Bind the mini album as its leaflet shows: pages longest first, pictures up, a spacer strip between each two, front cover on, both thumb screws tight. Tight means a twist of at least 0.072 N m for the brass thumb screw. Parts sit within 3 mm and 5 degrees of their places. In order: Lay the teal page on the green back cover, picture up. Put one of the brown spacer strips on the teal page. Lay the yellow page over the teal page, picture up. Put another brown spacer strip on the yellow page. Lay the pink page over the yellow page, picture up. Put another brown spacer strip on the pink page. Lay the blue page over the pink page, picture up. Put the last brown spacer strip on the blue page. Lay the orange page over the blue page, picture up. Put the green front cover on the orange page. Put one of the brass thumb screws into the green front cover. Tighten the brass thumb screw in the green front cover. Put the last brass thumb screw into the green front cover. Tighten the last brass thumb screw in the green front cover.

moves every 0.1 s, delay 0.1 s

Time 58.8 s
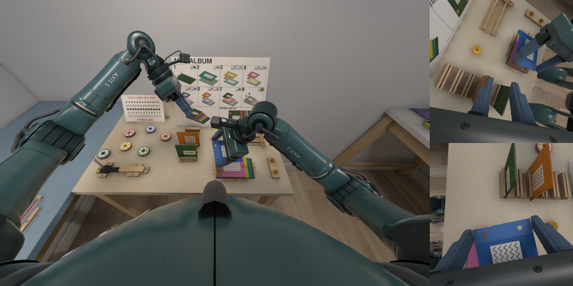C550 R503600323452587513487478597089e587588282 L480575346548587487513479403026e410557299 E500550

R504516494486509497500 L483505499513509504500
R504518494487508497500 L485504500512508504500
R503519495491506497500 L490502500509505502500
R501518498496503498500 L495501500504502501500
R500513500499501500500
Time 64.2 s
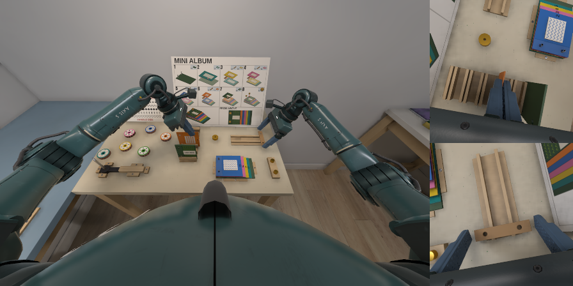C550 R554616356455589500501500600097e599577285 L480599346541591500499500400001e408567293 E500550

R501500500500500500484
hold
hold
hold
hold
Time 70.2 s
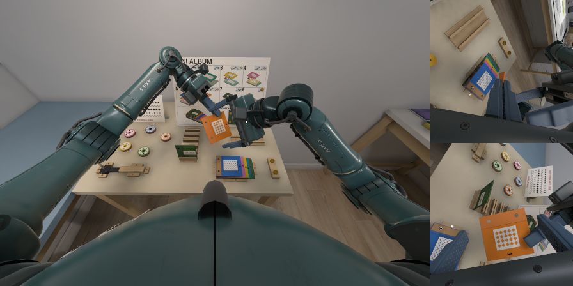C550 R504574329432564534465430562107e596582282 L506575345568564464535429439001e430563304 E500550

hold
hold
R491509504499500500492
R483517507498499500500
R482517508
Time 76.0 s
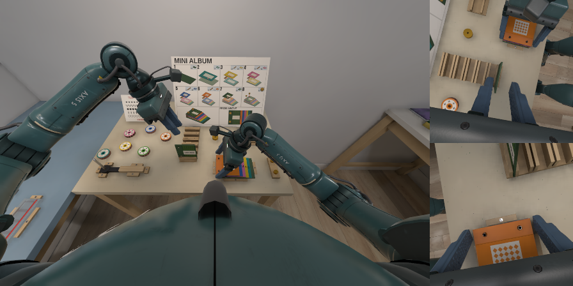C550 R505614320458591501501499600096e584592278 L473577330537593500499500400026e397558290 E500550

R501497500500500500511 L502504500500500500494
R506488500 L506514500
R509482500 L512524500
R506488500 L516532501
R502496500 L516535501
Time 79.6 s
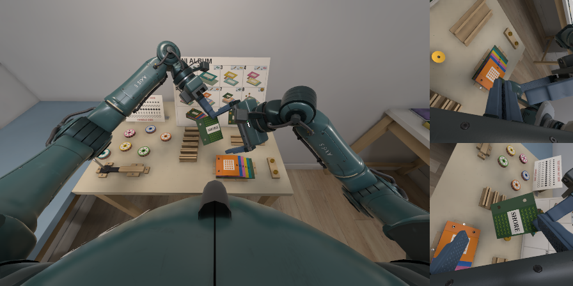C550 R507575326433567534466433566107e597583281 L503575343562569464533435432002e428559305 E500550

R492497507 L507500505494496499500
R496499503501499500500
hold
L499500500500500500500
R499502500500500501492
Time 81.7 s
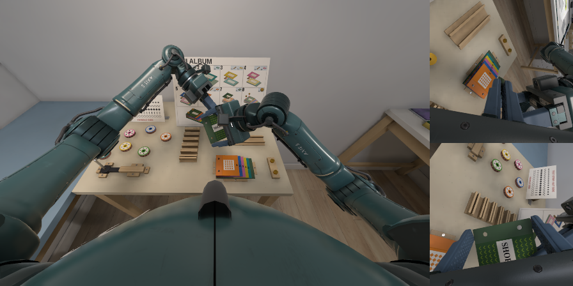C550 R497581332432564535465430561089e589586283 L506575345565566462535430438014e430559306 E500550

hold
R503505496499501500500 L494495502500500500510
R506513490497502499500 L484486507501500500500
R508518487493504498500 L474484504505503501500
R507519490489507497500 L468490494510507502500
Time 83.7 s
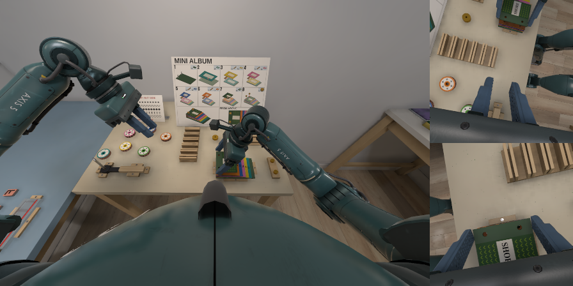C550 R505610320458591500500500600089e582592279 L456572323543590500500500400026e383554276 E500550

L500500500
R500501500
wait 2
R500500500
R500501500
R500502500
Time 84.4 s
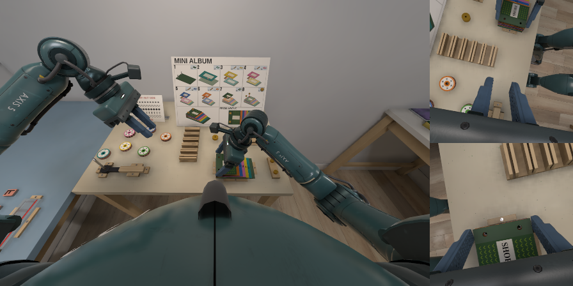C550 R505611320458591500501500600089e582593279 L456572323543590500500500400026e383554276 E500550

R500504500
R500504500
hold
hold
hold
R500500500500500500510
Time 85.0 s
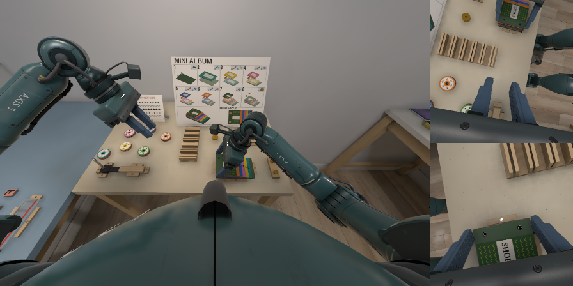C550 R505613320458591500501500600089e583593278 L456572323543590500500500400026e383554276 E500550

R500500500500500500508
hold
hold
R502494500501498499500
R506483499502493497500
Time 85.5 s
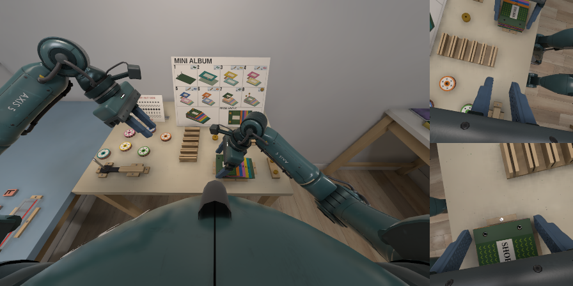C550 R506612320458591500499500600097e583593279 L456572323543590500500500400026e383554276 E500550

R513479498502488496500
R521485496503485494503e517481513
R527492496504484493500e528476511
R530498496504483493500e532474507
R531501496503483494500e528480501
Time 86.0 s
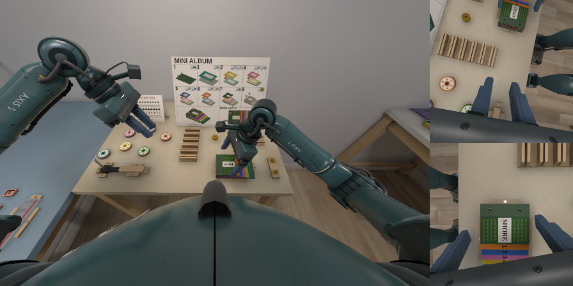C550 R517605319468595496473495596100e593582285 L456572323543590500500500400026e383554276 E500550

R531501496503484494500
R531501496503484494500
R531501496504483493500e523482497
R531502496504483493460e524479496
R532502496503484493460e522482493
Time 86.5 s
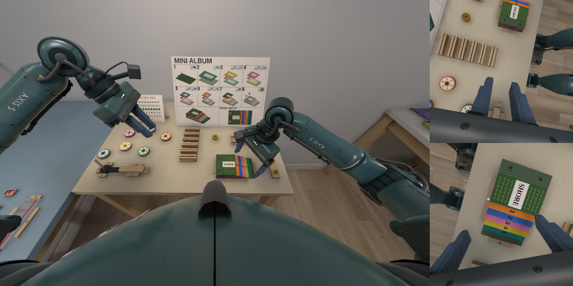C550 R533606316481598495445494583094e605573283 L456572323543590500500500400026e383554276 E500550

R532502497503484494460
R532503497503483494460
R533503497504483493460
R533503497504484493466
R531503497503485494500
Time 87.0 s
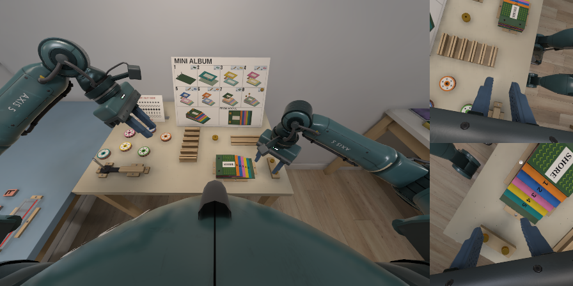C550 R551607315494600498422497562049e616566276 L456572323543590500500500400026e383554276 E500550

R527503497503486495500
R519502498502490496500
R509501499
hold
hold
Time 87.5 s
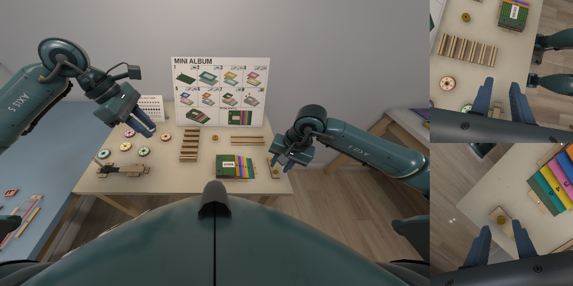C550 R559608314500600500413500550033e620563272 L456572323543590500500500400026e383554276 E500550

R500511500500500500492
R500520500
R500521499
R500516500
R500509500
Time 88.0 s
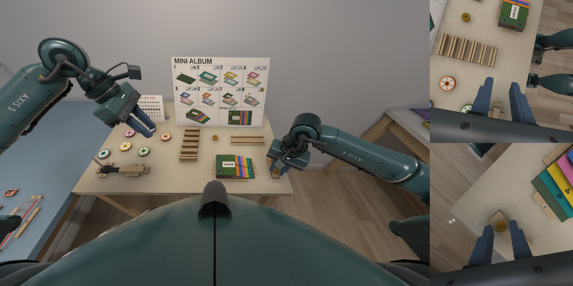C550 R559616314500600500413500550025e620566271 L456572323543590500500500400026e383554276 E500550

hold
hold
R500500500500500500483
hold
hold
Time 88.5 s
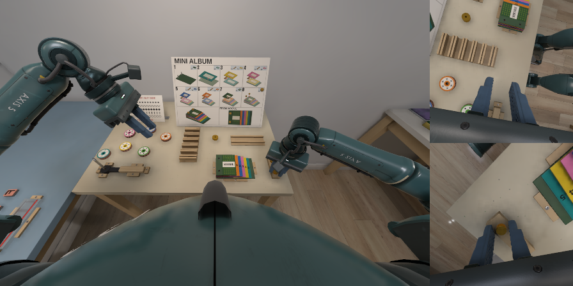C550 R559617314500600500413500550016e620566270 L456572323543590500500500400026e383554276 E500550

hold
hold
hold
R499485500500500500504
R497471500
R485469500
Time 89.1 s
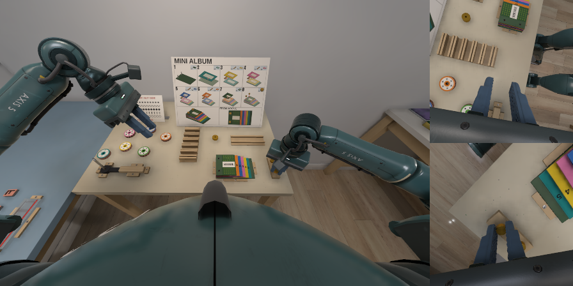C550 R559611314500600500413500550015e620564272 L456572323543590500500500400026e383554276 E500550

R469476500e481500528
R456486500e474500535
R451494500e469497537
R450499500e467494536
R449500500e463494534
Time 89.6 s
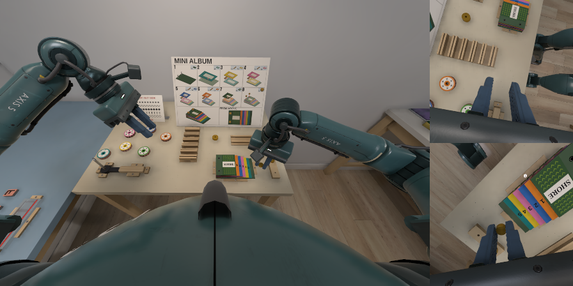C550 R537604314500600500413500550015e606563289 L456572323542591500500500400026e383554276 E500550

R449499500e460493532
R449499500e458492529
R450500500
R453501500
R468505500
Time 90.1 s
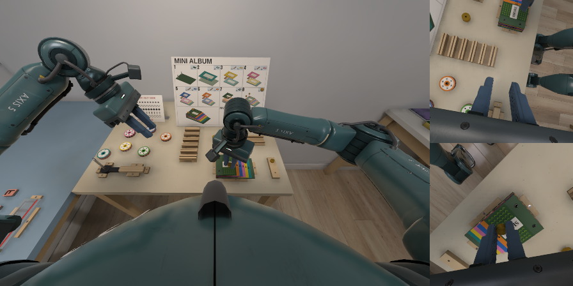C550 R510604314500600499413500550015e583561303 L456572323542591500500500400026e383554276 E500550

R485509500
R496508500
hold
hold
hold
R500500500
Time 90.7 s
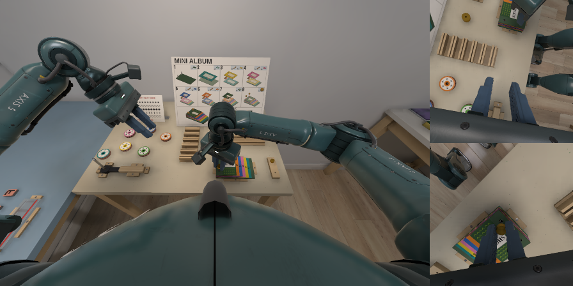C550 R506607314500600500413500550015e580562304 L456572323543590500500500400026e383554276 E500550

R500502500
R499504500
R499506500
R500506500
R500505500
R500505500
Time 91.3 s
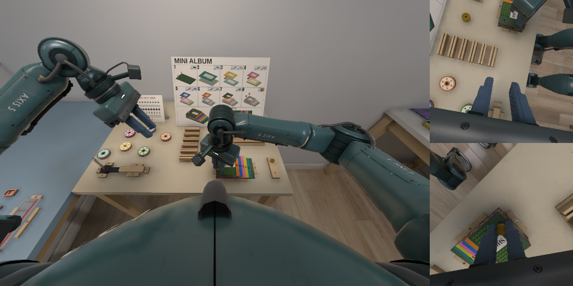C550 R506609314500600500413500550015e580563303 L456572323543590500500500400026e383554276 E500550

R500505500
R500505500
R500506500
R500505500
R500503500
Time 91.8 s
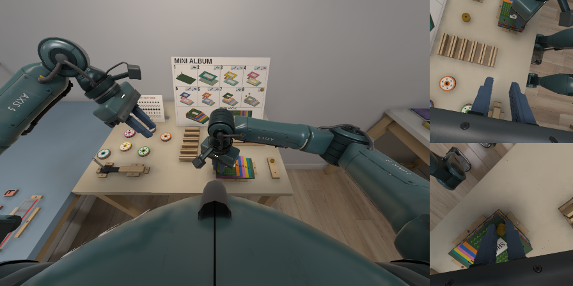C550 R506612314500600500413500550015e580564303 L456572323543590500500500400026e383554276 E500550

R500500500
hold
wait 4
R500500500500523500490
R500500500500546500500
R500500500500555500500
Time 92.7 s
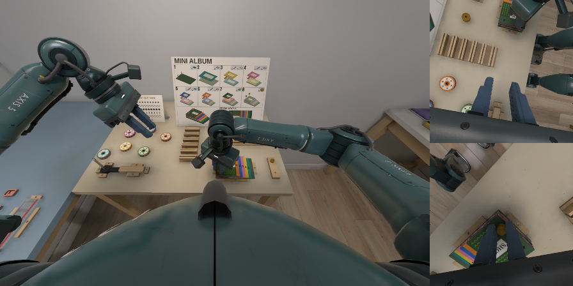C550 R506612314500600500427500568015e579566302 L456572323543590500500500400026e383554276 E500550

R500500500500555500500e499505498
R500500500500555500500
R500500500500555500500e500500500
R500501499500556500500e500499500
R500501500500556500500
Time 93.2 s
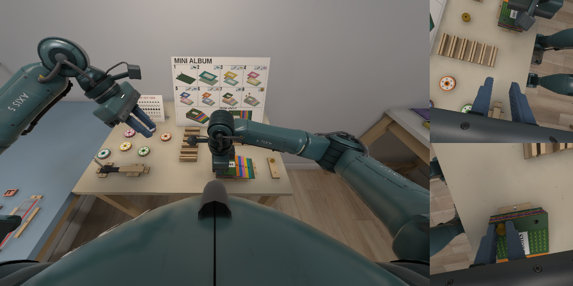C550 R506612314500600500518500598014e579568301 L456572323543590500500500400026e383554276 E500550

R500501500499556501500e500500500
R500501500500556501500
R500501500500556500500e501498501
R500501499499555500500
R500501500499555500500e501497501
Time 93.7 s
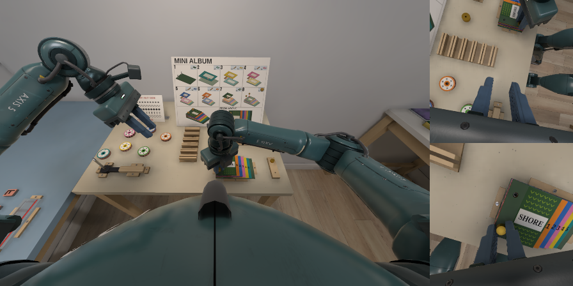C550 R506612314500600500593500536014e579569301 L456572323543590500500500400026e383554276 E500550

R500501500500556500500
R500501500500556500500e500499501
R500501499500556500500e500499501
R500501499499556500500
R500501500499555501500
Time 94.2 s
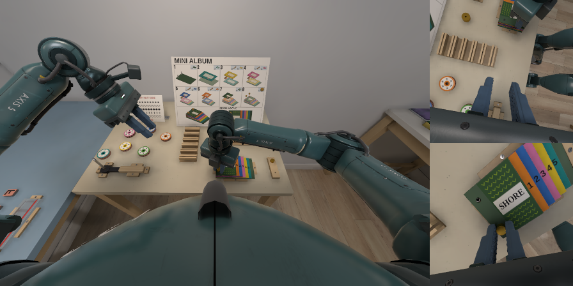C550 R506612314500600500580500440014e579569301 L456572323543590500500500400026e383554276 E500550

R500501500500555500500
R500501500500552500500
R500501500500534500500
hold
hold
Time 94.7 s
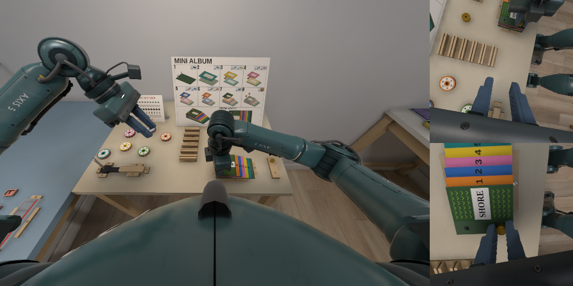C550 R506612314500600500512500401014e577574298 L456572323543590500500500400026e383554276 E500550

hold
R500500500500477500510
R500499500500454500500
R500499500500444500500
R500499500500443500500
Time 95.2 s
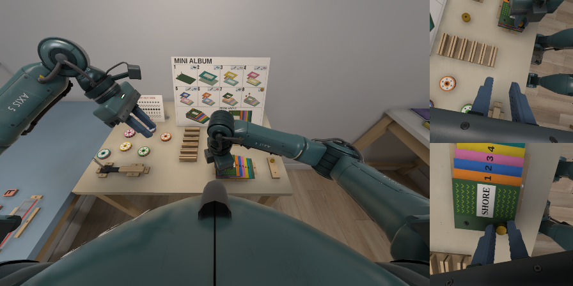C550 R506612314500600500551500414024e578570300 L456572323543590500500500400026e383554276 E500550

R500499500500443500500
R500500500500443500500
R500500500500443500500
R500500500500443500500
R500500501501443500500
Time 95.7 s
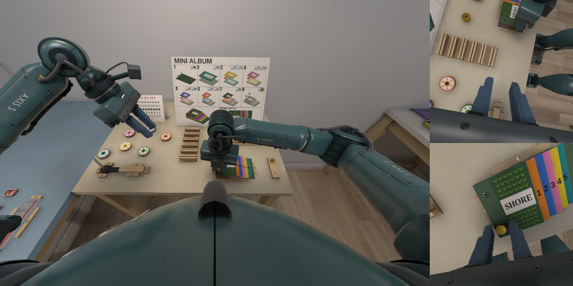C550 R506612314500600500600500501024e580563303 L456572323543590500500500400026e383554276 E500550

R500500500500443500500
R500500500500443500500
R500500500500443500500
R500500500500443500500
R500500500500443500500
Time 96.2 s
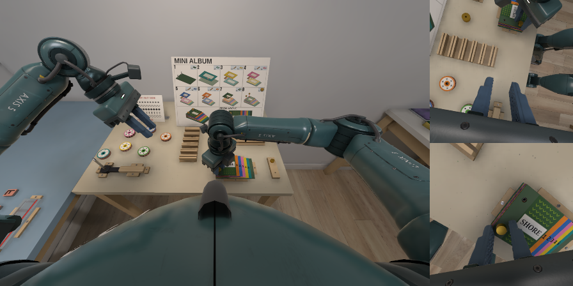C550 R506612314500600500550500587024e580556306 L456572323543590500500500400026e383554276 E500550

R500500500500443500500
R500500500500444500500
R500500500500444500500
R500500500500443500500
R500500500500443500500
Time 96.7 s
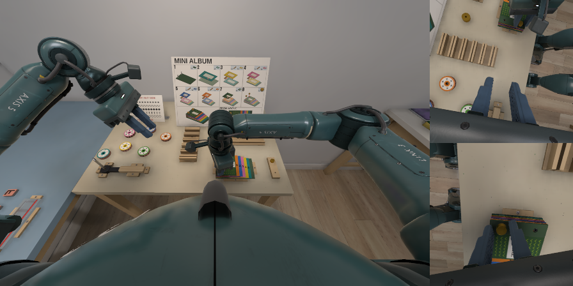C550 R506612314500600500451500587024e580551307 L456572323543590500500500400026e383554276 E500550

R500500500500443500500
R500500500500443500500
R500500500500443500500
R500500500500443500500
R500500499500443500500
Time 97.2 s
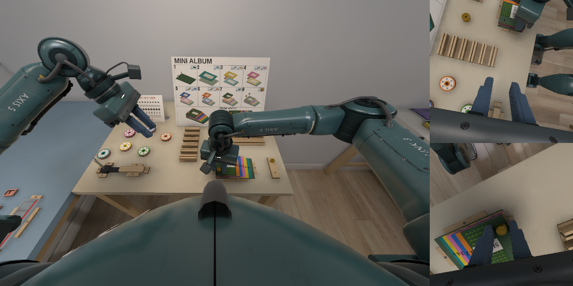C550 R506612314500600500400500501024e580547308 L456572323543590500500500400026e383554276 E500550

R500500500500443500500
R500500500500443500500
R500500500500443500500
R500500500500447500500
R500500500500466500500
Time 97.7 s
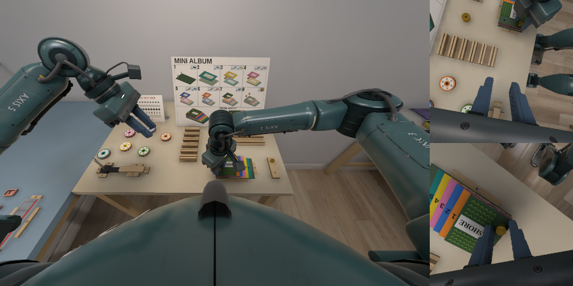C550 R506612314500600500448500415024e580543309 L456572323543590500500500400026e383554276 E500550

hold
hold
hold
R500500500500523500483
R500500500500545500500
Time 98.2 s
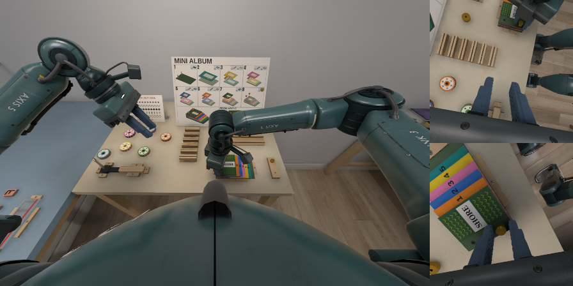C550 R506612314500600500463500407024e580543309 L456572323543590500500500400026e383554276 E500550

R500500500500555500500
R500500500500556500500
R500500500500557500500
R500500500500557500500
R500500500500556500500
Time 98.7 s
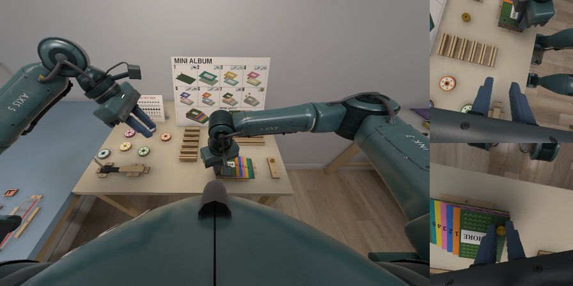C550 R506612314500600500402500481014e580547308 L456572323543590500500500400026e383554276 E500550

R500500500500556500500
R500500500500556500500
R500500500500556500500
R500500500500557500500
R500500500500557501500
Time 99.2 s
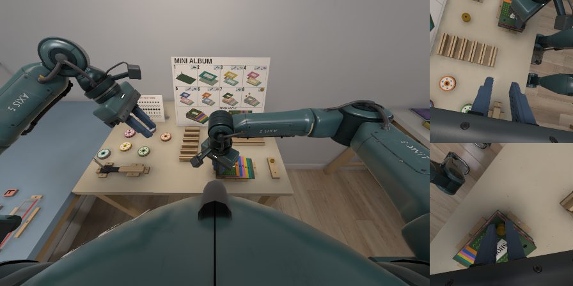C550 R506612314500600500433500574014e580551307 L456572323543590500500500400026e383554276 E500550

R500500500500556501500
R500500500500556500500
R500500500500556500500
R500500500500556501500
R500500500500556501500
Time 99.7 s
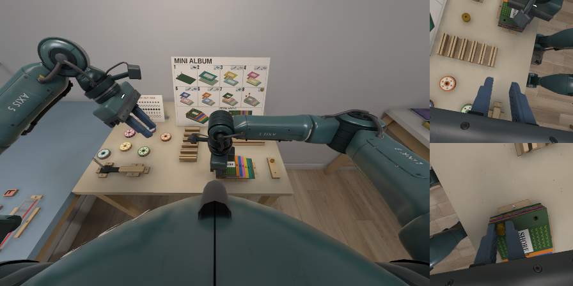C550 R506612314500600500529500596014e581557305 L456572323543590500500500400026e383554276 E500550

R500500500500556500500
R499500500499557500500
R499500500499557500500
R500500500500556500500
R500500500500556500500
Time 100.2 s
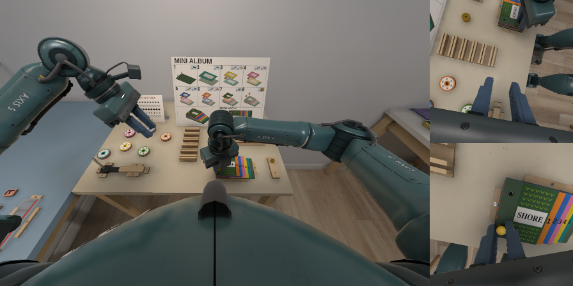C550 R506612314500600500597500524014e580563303 L456572323543590500500500400026e383554276 E500550

R500500500500556500500
R500500500500556500500e499511495
R500500500500556501500
R500500500500556501500
R500500499500556500500
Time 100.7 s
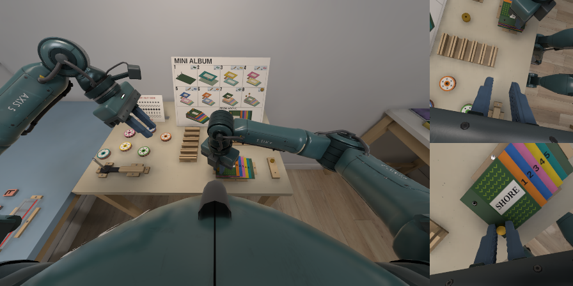C550 R506612314500600500571500430014e579570300 L456572323543590500500500400026e383554276 E500550

R500500500500553500500
R500500500500534500500
hold
R500500500500502500500
hold
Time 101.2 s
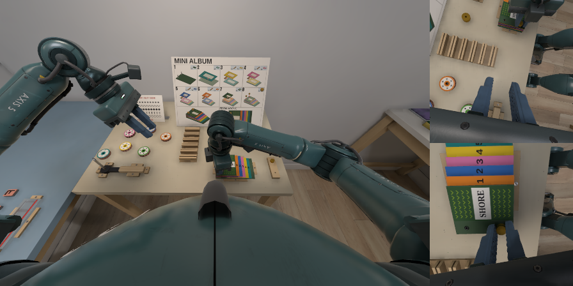C550 R506612314500600500518500402014e577574298 L456572323543590500500500400026e383554276 E500550

hold
R500499500500477500510
R500499500500454500500
R500499500500444500500
R500500500500444500500
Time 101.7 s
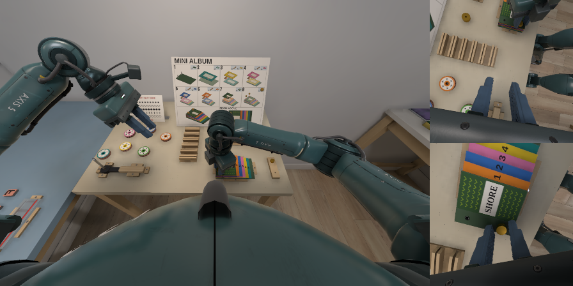C550 R506612314500600500565500424024e579570300 L456572323543590500500500400026e383554276 E500550

R500500500500444500500
R500500500500444500500
R500500500500443500500
R500500500500444500500
R500500500501444500500
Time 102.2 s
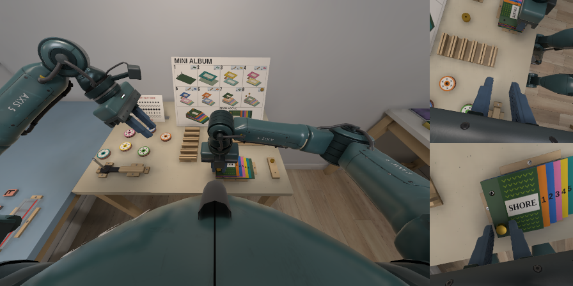C550 R506612314500600500599500517024e580562304 L456572323543590500500500400026e383554276 E500550

R500500500501444500500
R500500500500443500500
R500500500500444500500
R500500500500444500500
R500500500500444500500
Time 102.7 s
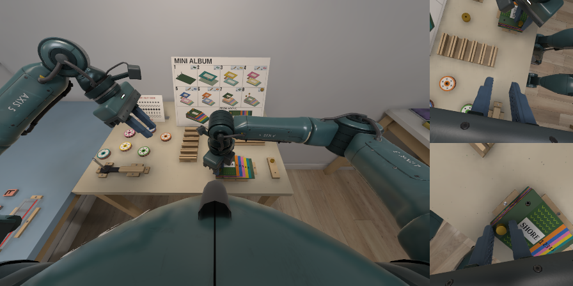C550 R506612314500600500537500593024e580556306 L456572323543590500500500400026e383554276 E500550

R500499500500443500500
R500500500500443500500
R500500500500444500500
R500500500500444500500
R500500500500444500500
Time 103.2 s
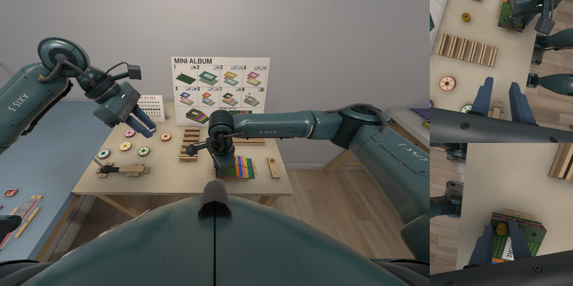C550 R506612314500600500439500580024e580551307 L456572323543590500500500400026e383554276 E500550

R500500500500444500500
R500500500500443500500
R500500500500443500500
R500500500500444500500
R500500500500444500500
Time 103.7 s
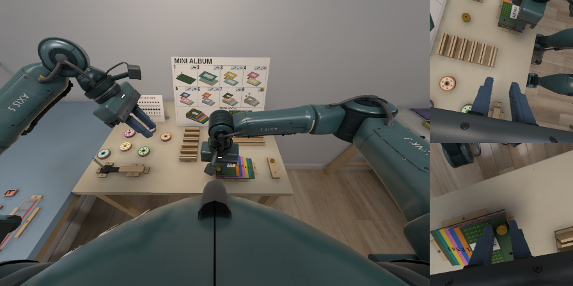C550 R506612314500600500401500489024e580547308 L456572323543590500500500400026e383554276 E500550

R500500500501444500500
R500500500501444500500
R500500500500444500500
R500500500500447499500
R500500500500466500500
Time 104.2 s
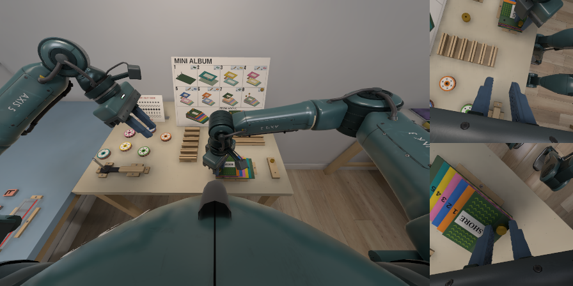C550 R506612314500600500456500410024e579543309 L456572323543590500500500400026e383554276 E500550

R500500500500487500500
hold
hold
R500500500500524500484
R500500500500546500500
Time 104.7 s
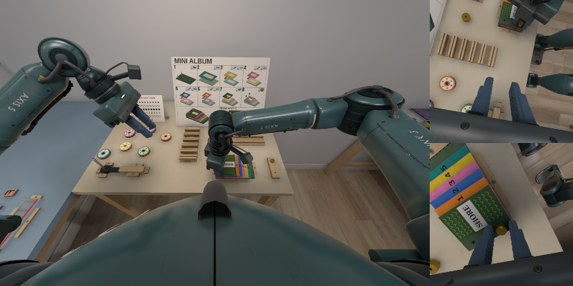C550 R506612314500600500456500410021e579543309 L456572323543590500500500400026e383554276 E500550

R500500500500555500500
R500500500500556500500
R500500500500557500500
R500500500500557500500
R500500500500556501500
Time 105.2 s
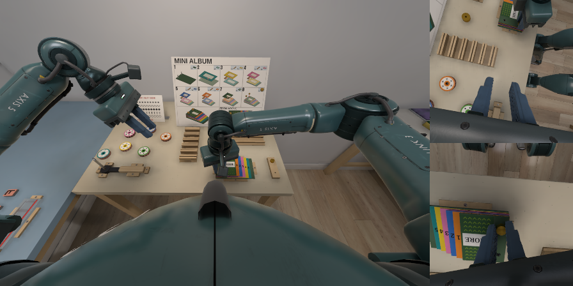C550 R506612314500600500400500491014e580547308 L456572323543590500500500400026e383554276 E500550

R500500500500556501500
R500500500500556500500
R500500500500557500500
R500500500500557500500
R500500500500556500500
